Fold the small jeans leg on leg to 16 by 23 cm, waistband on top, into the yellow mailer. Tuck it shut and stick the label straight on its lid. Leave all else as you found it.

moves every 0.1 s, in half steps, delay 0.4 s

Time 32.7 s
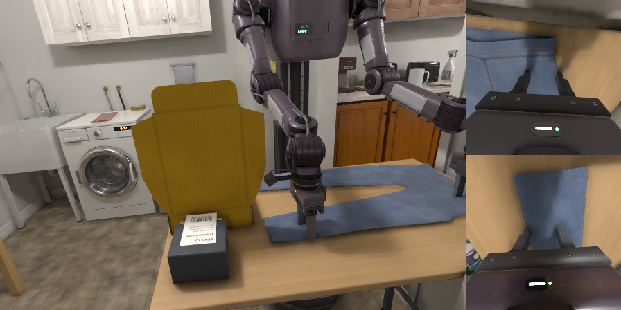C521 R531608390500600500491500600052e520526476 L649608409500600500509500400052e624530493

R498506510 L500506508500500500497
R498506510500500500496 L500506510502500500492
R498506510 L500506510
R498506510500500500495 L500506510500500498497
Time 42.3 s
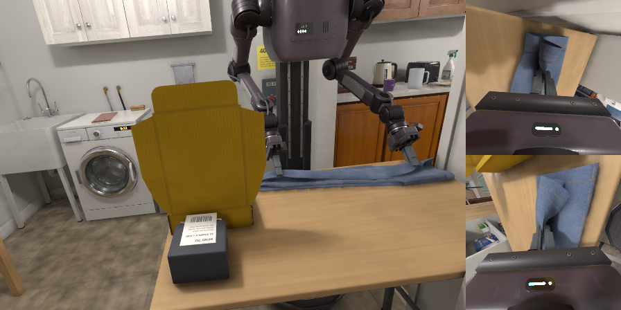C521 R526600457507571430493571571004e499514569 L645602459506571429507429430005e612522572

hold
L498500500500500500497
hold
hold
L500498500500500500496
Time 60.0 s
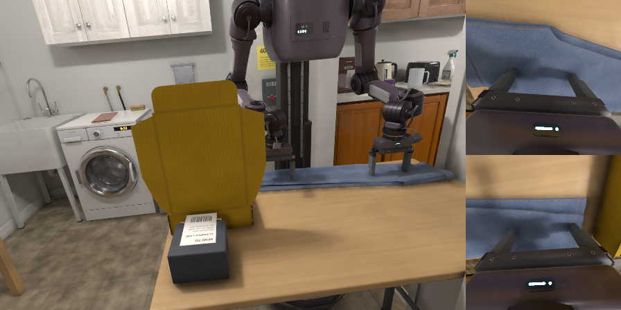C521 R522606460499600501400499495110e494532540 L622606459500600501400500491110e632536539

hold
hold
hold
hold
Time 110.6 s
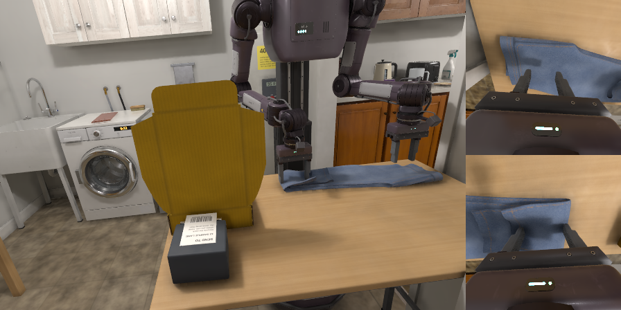C521 R539606457501600499400501490080e497534536 L629593453500600500400500491050e610537532

R512502504
R514502504
R514502504
R516500504
R516500504
R514502504
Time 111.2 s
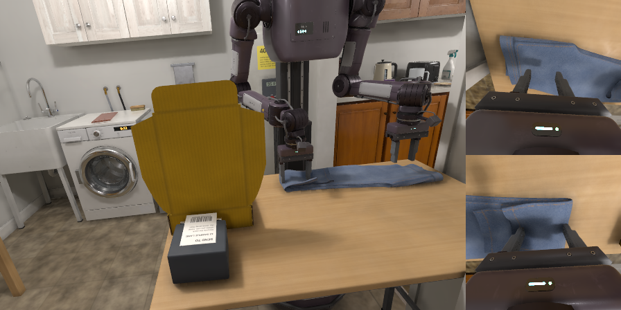C521 R540606457500600499400500491079e496534535 L629593453500600500400500491050e610537532

R514502504
R514502504
R516500504
R516500504
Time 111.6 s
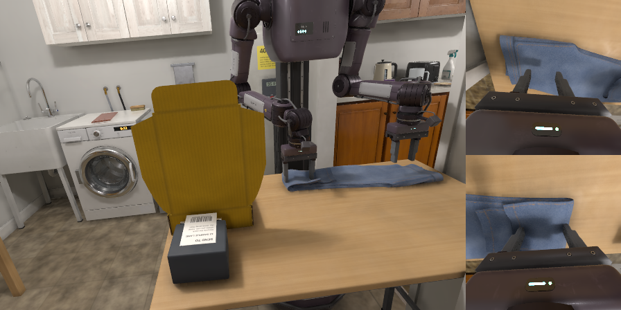C521 R543606458500600499400500491079e496535534 L629593453500600500400500491050e610537532

R514502504
R514502504
R516502504
R516500504
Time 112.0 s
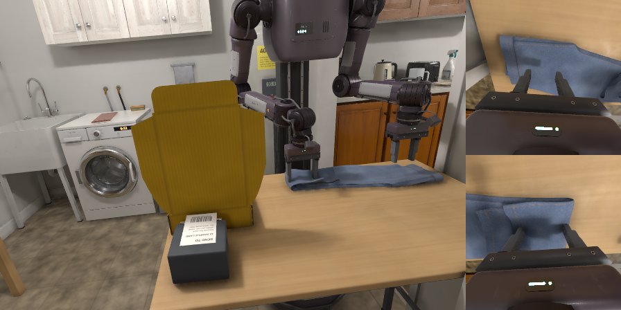C521 R546606458500600499400500490079e496535532 L629593453500600500400500491050e610537532

R516500504
R514502504
R508502504
R504502504
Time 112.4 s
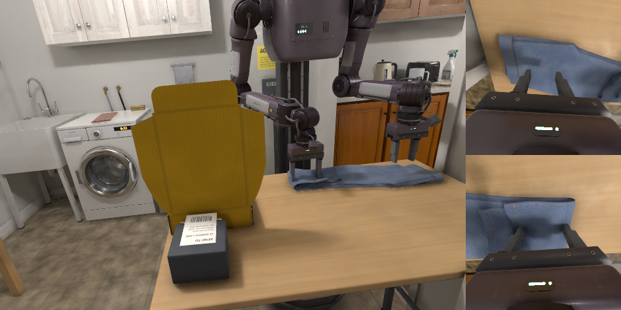C521 R549606458500600499400500491079e496535531 L629593453500600500400500491050e610537532

hold
hold
R502486502502502500497
R504472502502502500493
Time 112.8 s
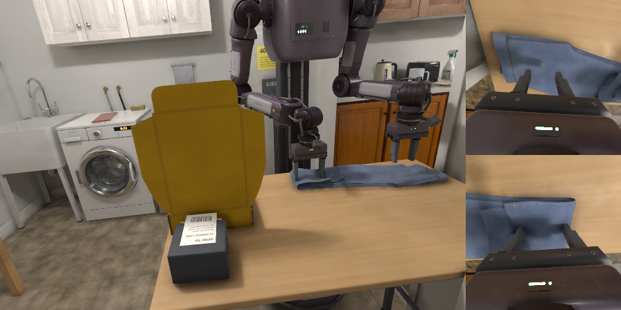C521 R552606459500600499400500491080e496536529 L629593453500600500400500491050e610537532

R504474502500504500500
R504480500500504500490
R508488498502504500500
R512496496500506500491
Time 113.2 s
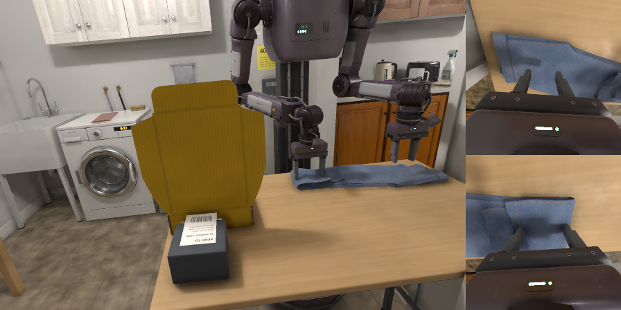C521 R552604459500600500400500491080e497536529 L629593453500600500400500491050e610537532

R516500496500506500500
R516498496500506500492
R518498496500506500500
R516500496500506500493
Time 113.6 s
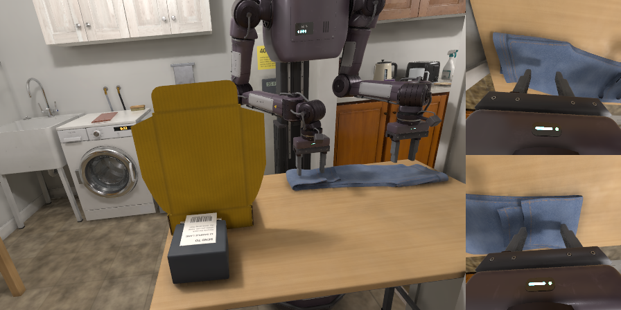C521 R554600458500600501400500495063e498536529 L629593453500600500400500491050e610537532

R514500496500506500500
R510500498500506500500
R506504500
R502510500
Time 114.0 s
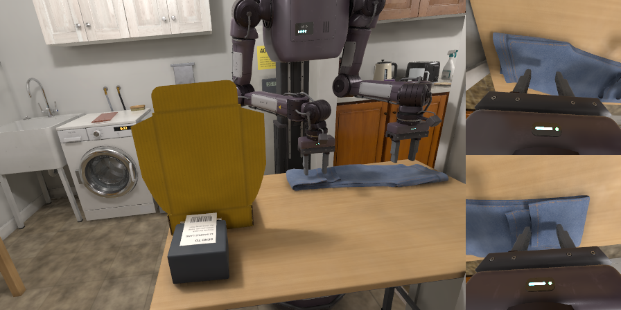C521 R558600457500600501400500499046e499537526 L629593453500600500400500491050e610537532

R500516500
R500518500
R500512502
hold
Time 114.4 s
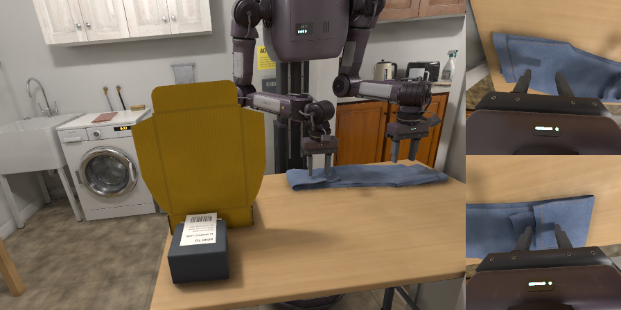C521 R560601456500600501400500502046e501537524 L629593453500600500400500491050e610537532

hold
hold
hold
R500502502
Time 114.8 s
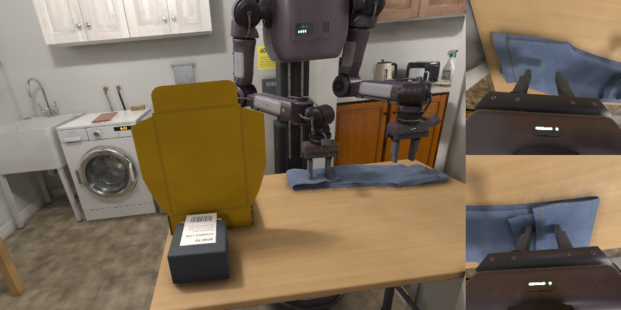C521 R560604456500600501400500502046e501537524 L629593453500600500400500491050e610537532

hold
R500502500
hold
R498502502
hold
R500504502
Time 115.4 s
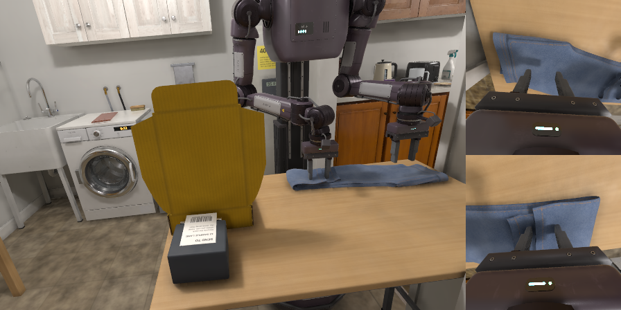C521 R560605456500600501400500502046e501537524 L629593453500600500400500491050e610537532

R500506502
R500506502
hold
R500504502
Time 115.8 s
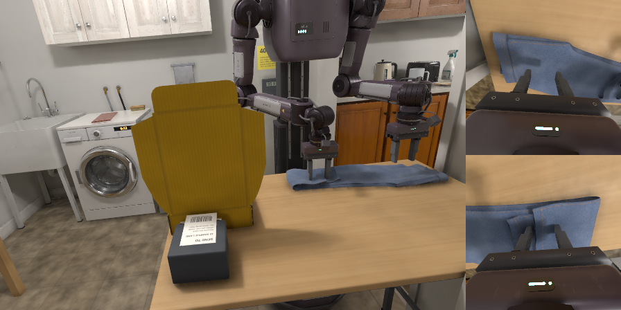C521 R560605456500600501400500502046e501537524 L629593453500600500400500491050e610537532

hold
hold
hold
hold
R498504502500500500494
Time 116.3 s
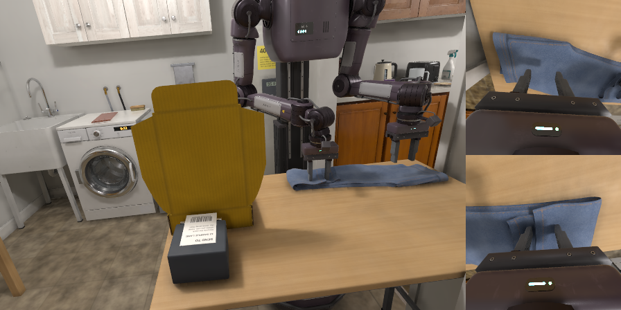C521 R560606456500600501400500502046e501537524 L629593453500600500400500491050e610537532

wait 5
R500502502500500498497
hold
R502504502
hold
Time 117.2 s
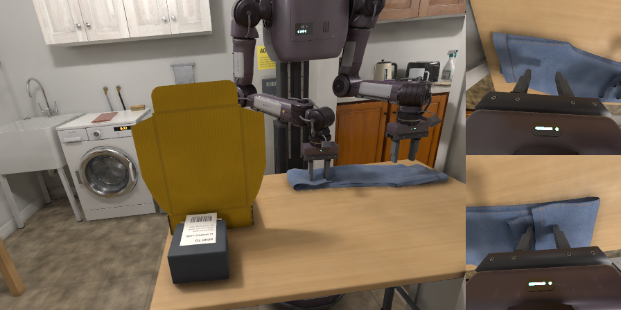C521 R559606456499600501400499502040e501537523 L629593453500600500400500491050e610537532

R500504502500500500494
hold
hold
hold
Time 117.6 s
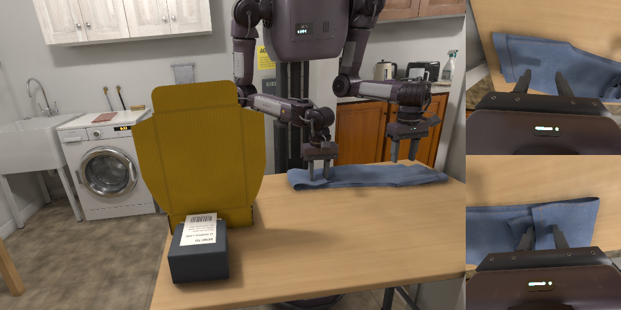C521 R560606456500600501400500502037e501537524 L629593453500600500400500491050e610537532

R500504502498500498497
hold
hold
hold
R500502504500500500495
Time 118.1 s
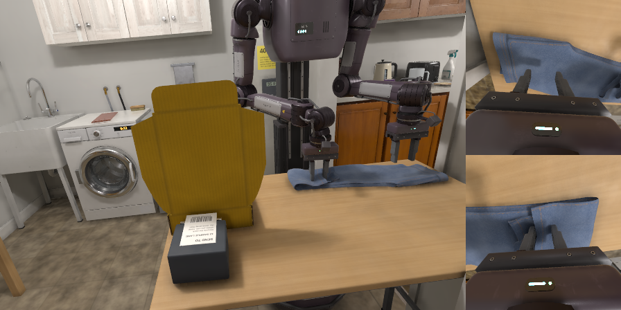C521 R560606456499600501400499503032e501537523 L629593453500600500400500491050e610537532

hold
R500504502
hold
R502504504500500498496
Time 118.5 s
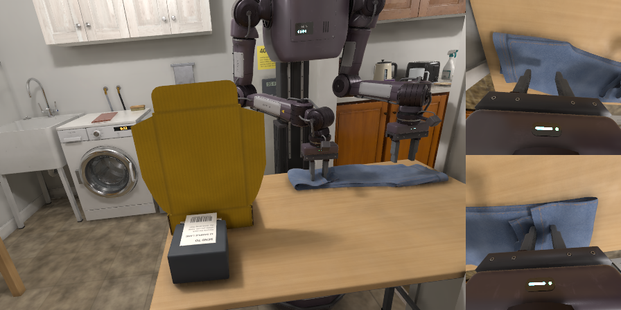C521 R559606456500600500400500503029e501537523 L629593453500600500400500491050e610537532

hold
hold
R500504502
R500504502502498500495
